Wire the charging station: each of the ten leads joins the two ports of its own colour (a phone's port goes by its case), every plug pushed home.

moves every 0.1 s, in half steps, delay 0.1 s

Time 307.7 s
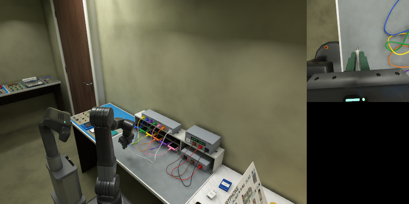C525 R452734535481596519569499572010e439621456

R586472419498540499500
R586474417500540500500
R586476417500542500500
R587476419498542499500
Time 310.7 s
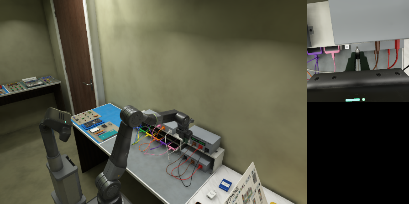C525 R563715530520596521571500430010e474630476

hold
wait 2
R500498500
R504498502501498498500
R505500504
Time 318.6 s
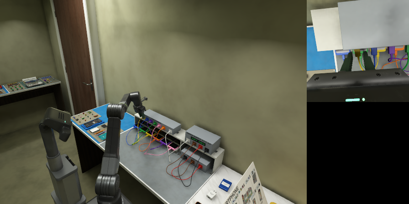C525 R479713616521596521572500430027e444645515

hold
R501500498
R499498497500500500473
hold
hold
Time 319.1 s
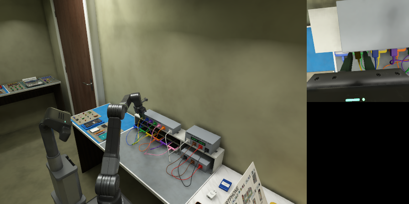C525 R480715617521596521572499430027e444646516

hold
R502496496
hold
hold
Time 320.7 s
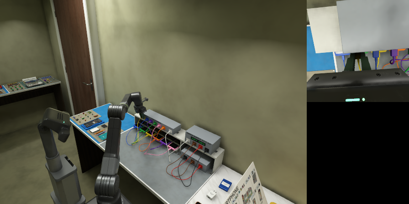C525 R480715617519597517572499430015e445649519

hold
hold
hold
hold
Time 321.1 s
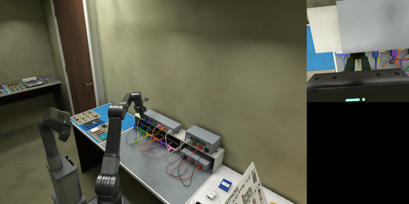C525 R480715617518597517572499430015e445648519

hold
R504502500
R503502499
R502502496
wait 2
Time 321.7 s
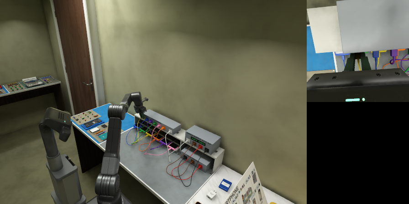C525 R480715617519597518572499430015e445647518

R501498498
hold
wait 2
R501498498502500501510
R499498497502500501509
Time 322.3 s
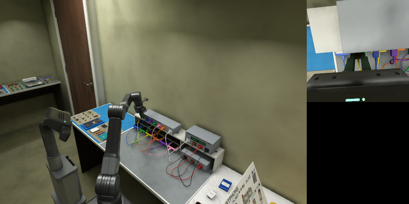C525 R480715617519597517572499430015e445648518

hold
hold
hold
R502498496
hold
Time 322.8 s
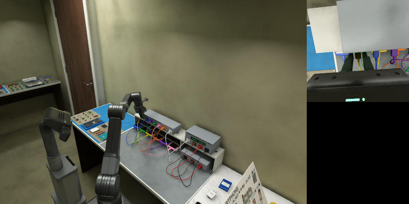C525 R479715617518597518572499430024e445647518

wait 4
R499496497
R499488497e499492502
R499476497e499478502
R501464498e499466502
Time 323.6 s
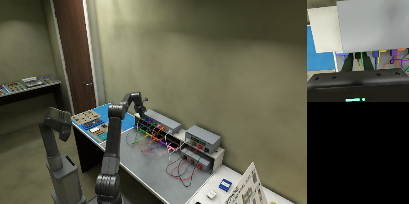C525 R479714617518597518572499430024e445647518

R501454498e499462502
R502448496e499460502
R500450496e500460500
R499456497e499462502
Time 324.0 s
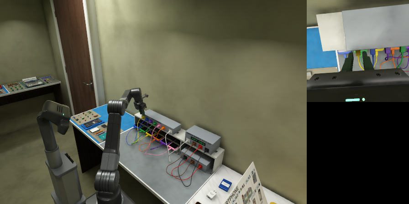C525 R480705617518597518572499430024e445638518

R499462497e498464504
R501462498e499464502
R502458496e499462502
R500460496e499462502
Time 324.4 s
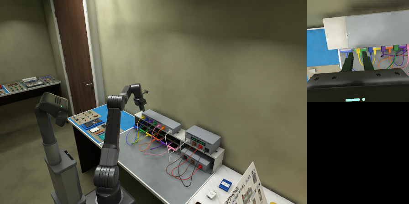C525 R480695617518597518572499430024e445627518

R500462496e499462502
R499462497e499462502
R501458498e499462502
R501458498e499462502
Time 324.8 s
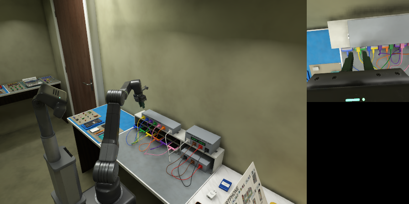C525 R480687617518597518572499430024e445621518

R500458496e499462502
R500460496e499462502
R499468497e499464502
R501480498e500472504
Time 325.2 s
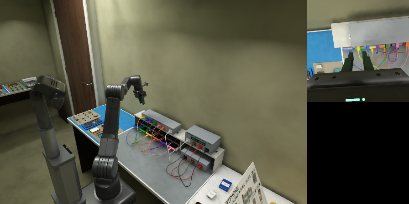C525 R480678617518597518572499430024e445612518

hold
hold
hold
hold
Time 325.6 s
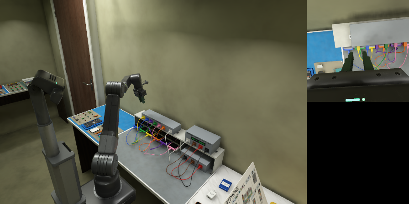C525 R480677617518597518572499430024e445608518

hold
R505496476498500499503
R515494452498500499506
R526490422496500498500
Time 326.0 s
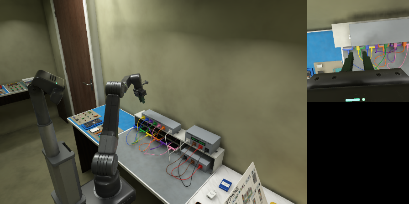C525 R480676616519597517572499430024e445607517

R532490401494502498511
R538492388494502498500
R541492381494502498504
R540490378494502500500
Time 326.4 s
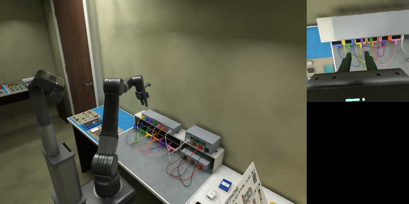C525 R487675596520597514571496430035e447597502

R540490378494502500505
R540490378493500497500
R542490379493500497503
R545492380493502497500
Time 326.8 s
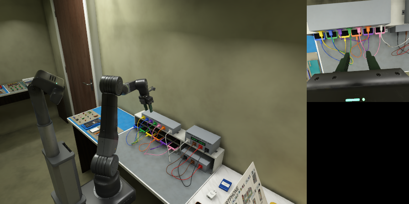C525 R496673569521597510571492430044e447588483

R549494382493502497500
R552494385492502499500
R557494387490502498503
R565496390491502496500
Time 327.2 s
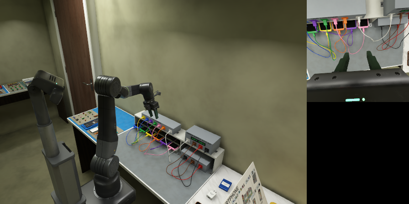C525 R507672543523597505570487429047e447584467

R568496392491502496500
R572496394488502497500
R575498397488502497500
R574498399489502495500
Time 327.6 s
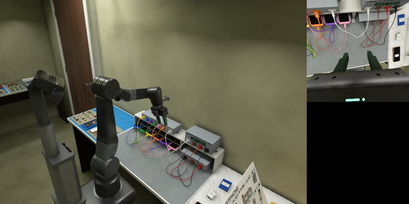C525 R522672519525597498569481430050e447583459

R575498397489500495500
R577498398489500495500
R577498398489502495500
R577498398489502495500
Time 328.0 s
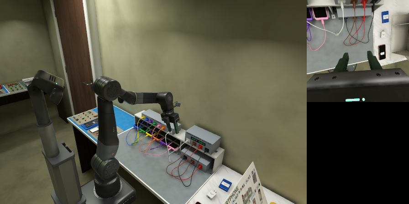C525 R538672497527596491568474431050e450583457

R577498398489502495500
R576498399489502495500
R576498399489500495500
R579500398489500495500
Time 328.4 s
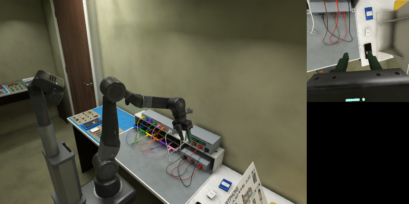C525 R555672474529594483566468432050e456583457

R581502399489500495500
R582506402491500496500
R584508403491502496500
R585508405489502495500
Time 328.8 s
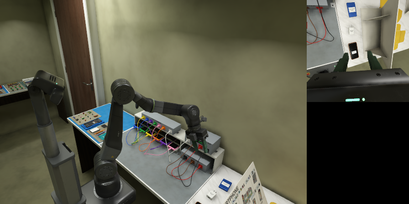C525 R572673452531592477566462435050e468586456

R586510408490500494500
R581512414492500494500
R574512425491500496500
R563510437493500497500
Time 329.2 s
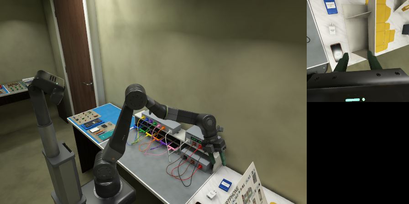C525 R592676430534589470564455438050e488594452

R549508449494500498500
R532504464
R520502478497500497500
R509498489
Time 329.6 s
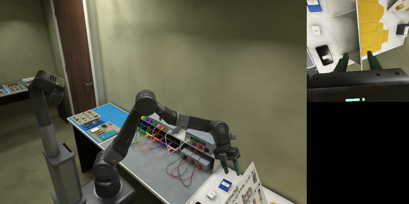C525 R602678420534588467564453439050e495597450

hold
hold
hold
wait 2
R496500505
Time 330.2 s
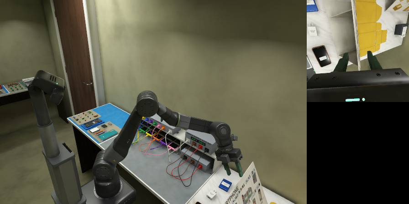C525 R603678419535587467563451439050e496598449

hold
hold
hold
R502512494
R506526490
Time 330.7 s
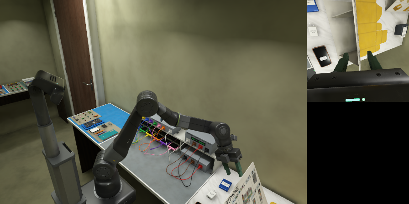C525 R603678419535587467563451440050e496598450

R512536486
R513538484
R513540484
R513538484
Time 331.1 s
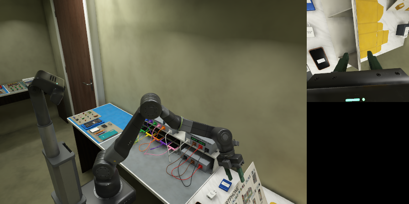C525 R606687416535587467563451439050e502602448

R513538484
R512536486
R509530489
R506520492
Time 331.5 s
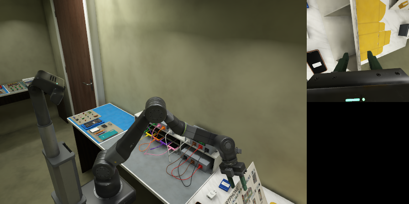C525 R610695413535587467563451439050e506605447

hold
R498500499
R496498498500500500494
hold
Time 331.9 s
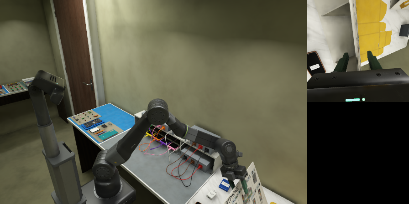C525 R611698412535587467563451439050e508607447

hold
hold
R497496501500500500494
hold
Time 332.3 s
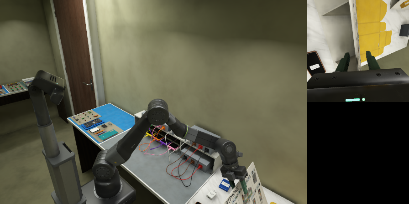C525 R611698412535587467563452439038e508607446

R497498501500500500494
hold
R498498499500500500494
hold
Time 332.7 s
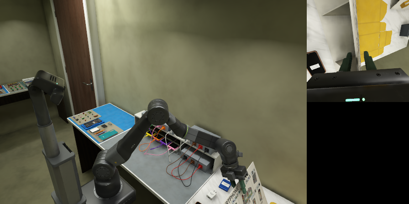C525 R611698412535588467563452439026e508607447

R496498500500500500494
R496498500
R497498501500500500494
hold
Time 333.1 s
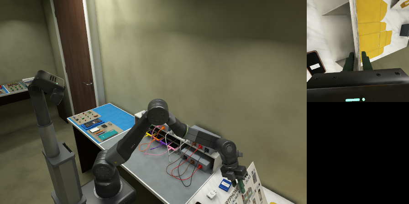C525 R611698412535588467563452439014e508607447

R498498499501500498496
hold
R496498500500500500497
hold
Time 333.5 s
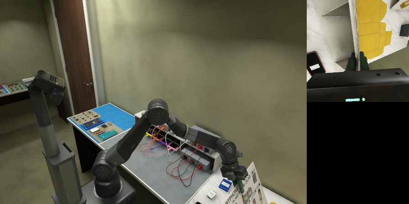C525 R611698412535588467563452439003e508607446

R497498501498500499497
hold
hold
R498498499501500503504
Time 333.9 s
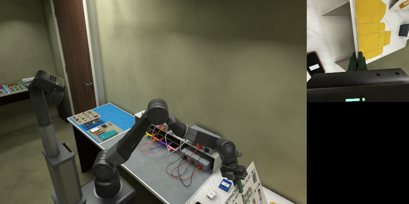C525 R611698412536587466563450440003e508607447

hold
hold
R496500500
hold
